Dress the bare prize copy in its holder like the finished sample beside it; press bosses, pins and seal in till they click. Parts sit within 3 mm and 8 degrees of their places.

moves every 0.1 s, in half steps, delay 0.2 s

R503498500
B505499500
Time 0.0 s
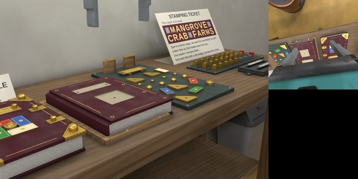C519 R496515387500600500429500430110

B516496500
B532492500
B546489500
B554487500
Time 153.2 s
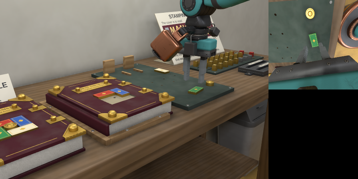C519 R548570472499600500581500441039

hold
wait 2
R499498498
R498498497
hold
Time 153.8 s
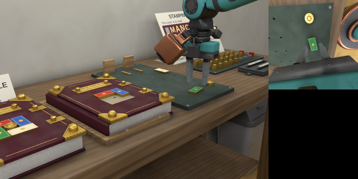C519 R549571473500600500581500441039

hold
hold
R502512499
R502526499
R502532499
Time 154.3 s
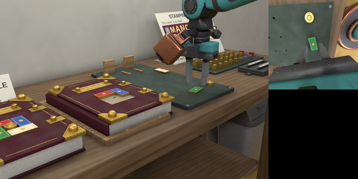C519 R549571473500600500581500441039

R502526499
hold
hold
hold
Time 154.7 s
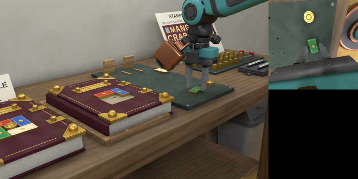C519 R549576473500600500581500441039

hold
R500498497501500502484
hold
hold
hold
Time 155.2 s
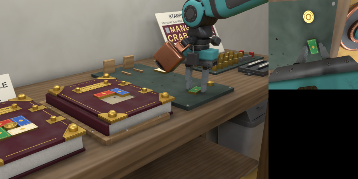C519 R549576473500600500581500441028

R500492500
R500480500500500500495
R492466493500508500500
R474452482500524500500
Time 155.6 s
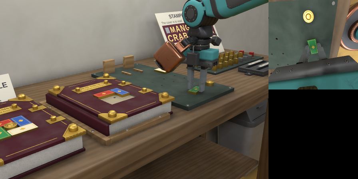C519 R549576473500600500581500441027

R445446464500546500500
R415446446500568500500
R390454430500584500500
R375462419500594500500
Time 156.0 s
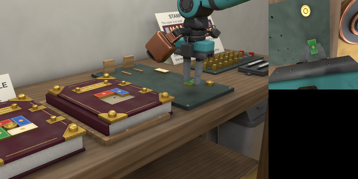C519 R541567468500600500565500424027

R368470413499598502500
R363476410499600502500
R362482411499600502500
R361488410500600502500
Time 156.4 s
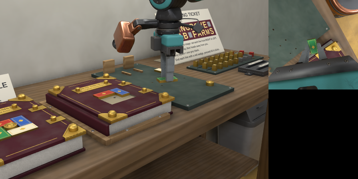C519 R519562454501600500513500401027

R367494414500598502500
R379500421500596502500
R401508435501586502500
R428516453500572500500
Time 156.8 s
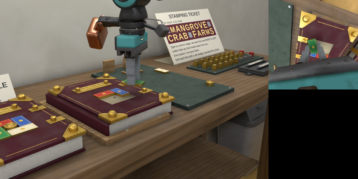C519 R495561439500600500455500411027

R455516470498550501500
R480510486
hold
R503498500501502501500
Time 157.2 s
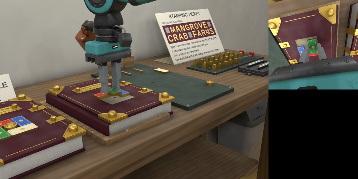C519 R485564433500600500428500431027

hold
hold
hold
hold
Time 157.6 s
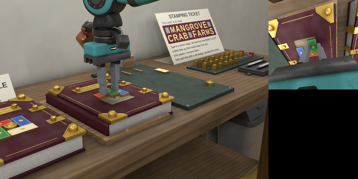C519 R485564433500600500427500432027

hold
R504496501
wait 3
R501510501
R501520501
R501528501
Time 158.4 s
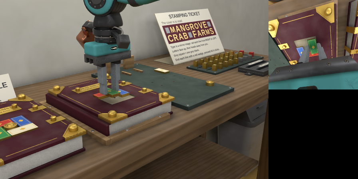C519 R485564433500600500427500432027

R503524500
R503514497
hold
R503498497
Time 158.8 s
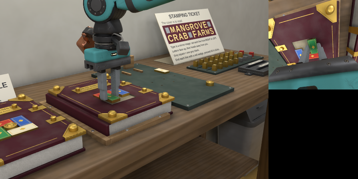C519 R485569433500600500427500432027

hold
hold
R503498500500498500512
hold
hold
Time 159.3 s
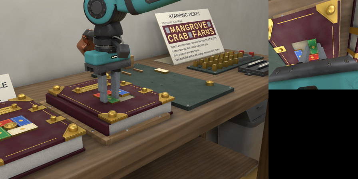C519 R485569433500600500427500432027

hold
R501490499
R501480499
R507470513
R518470539
